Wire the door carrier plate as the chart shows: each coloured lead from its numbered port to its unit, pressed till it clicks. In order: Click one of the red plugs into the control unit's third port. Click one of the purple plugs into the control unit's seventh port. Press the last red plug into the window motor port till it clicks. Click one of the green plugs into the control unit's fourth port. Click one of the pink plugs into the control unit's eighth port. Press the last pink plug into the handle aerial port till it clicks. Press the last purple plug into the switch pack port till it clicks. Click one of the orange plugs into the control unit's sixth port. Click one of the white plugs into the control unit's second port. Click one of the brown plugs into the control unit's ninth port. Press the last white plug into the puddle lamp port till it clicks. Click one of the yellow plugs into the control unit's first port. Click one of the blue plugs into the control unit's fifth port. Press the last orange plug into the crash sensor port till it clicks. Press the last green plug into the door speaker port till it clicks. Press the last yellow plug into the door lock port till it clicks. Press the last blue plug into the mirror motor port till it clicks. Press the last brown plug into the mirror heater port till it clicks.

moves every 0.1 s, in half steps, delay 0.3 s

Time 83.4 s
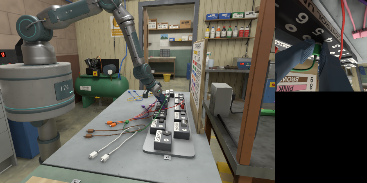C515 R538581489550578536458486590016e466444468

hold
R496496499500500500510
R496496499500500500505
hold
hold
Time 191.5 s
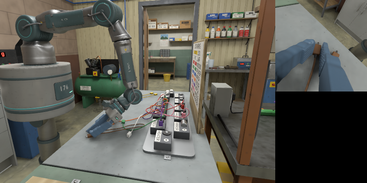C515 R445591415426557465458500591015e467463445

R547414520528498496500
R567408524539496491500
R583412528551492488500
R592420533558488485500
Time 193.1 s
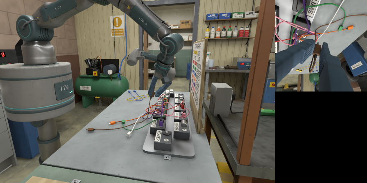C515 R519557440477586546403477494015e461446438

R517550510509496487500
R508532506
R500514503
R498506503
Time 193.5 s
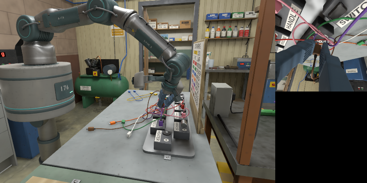C515 R528571443485581557402495481015e464465435

hold
hold
hold
hold
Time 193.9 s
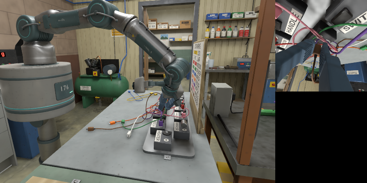C515 R528573443486581557402496482015e464467435

hold
R498498503
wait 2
R498496503
hold
R496492499
R494486495
R492484487
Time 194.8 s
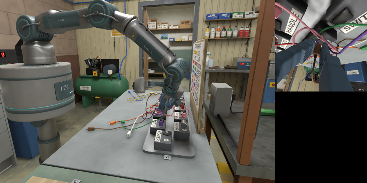C515 R528573443486581557402496482015e465467435

R492488477499498502500
R493498475
R494508478
R495518486
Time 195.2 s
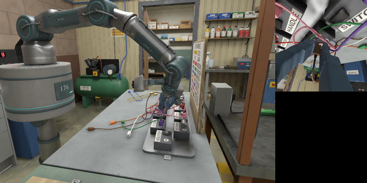C515 R527571440486581557402495482015e464465434

R496524495
R499524502
R504514501
R512506501
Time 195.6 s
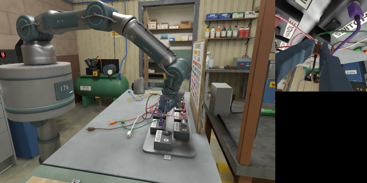C515 R527575437485581557402495481015e463471432

R521498498
R526498499
R523498499
hold
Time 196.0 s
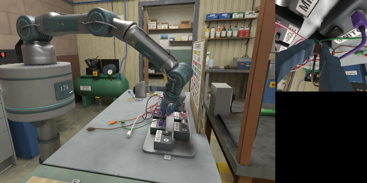C515 R530577436485581556402495481015e464477433

R491496506
R472494507
R457494508
R452496507
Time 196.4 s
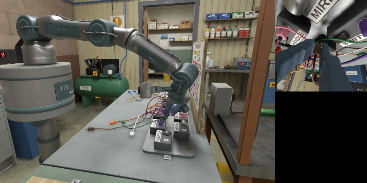C515 R533578436485581556402495481015e464483433

R460496508
R474496506500500500500
R488496503
hold
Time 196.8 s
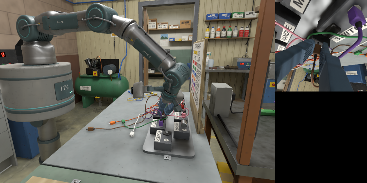C515 R525577437486581557402496482015e463469432

hold
R498500506
R499504512
R502504521
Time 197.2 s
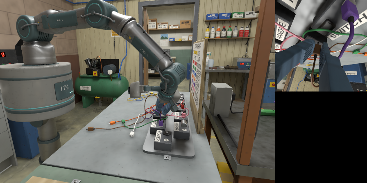C515 R523577437486581557402495482015e463467432

R504500528
R505498531
R502498531
R503498530
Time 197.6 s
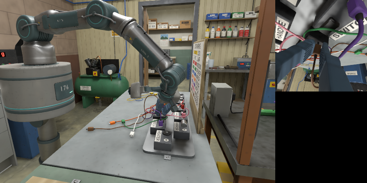C515 R524578441486581557402495482015e464468434

R504496525
R507496515
R506496505
R508498496
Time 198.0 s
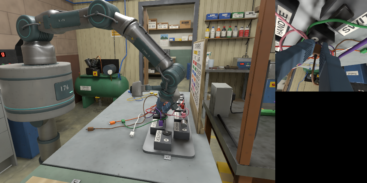C515 R525578446485581556402495482015e465467437

R508498493
R503498490
R499496487
R497496490
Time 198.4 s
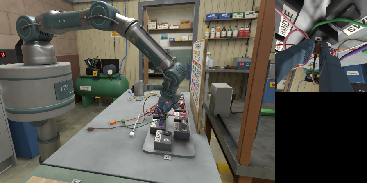C515 R527578446485581557402495481015e465469437

hold
R497500500
R497504500
R497508500
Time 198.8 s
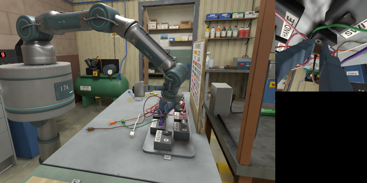C515 R528578444486581557402495482015e465470436

R496508502
R496506502
hold
hold
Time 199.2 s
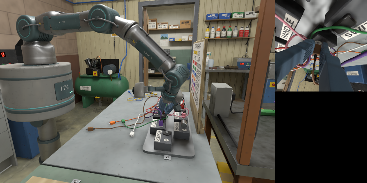C515 R528579444486581557402496482015e465472435

R495510504
R494516505
R492522507
R492524507
